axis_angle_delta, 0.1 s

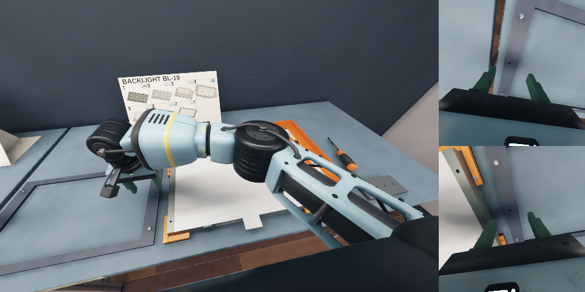R 457 171 73, 1 1 -100, 0 100 1, 66. L 454 626 74, 1 -1 -100, 1 -100 1, 66. Base. Head -10 45. Camera 181 -14 493, 70 -13 -70, -18 -98 0

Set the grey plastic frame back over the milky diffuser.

right position: 0.0 0.0 0.0
left position: 0.1 0.2 0.1; rotation: 0.96 -0.29 0.03 0.4
base: 0.0 0.0 0.0
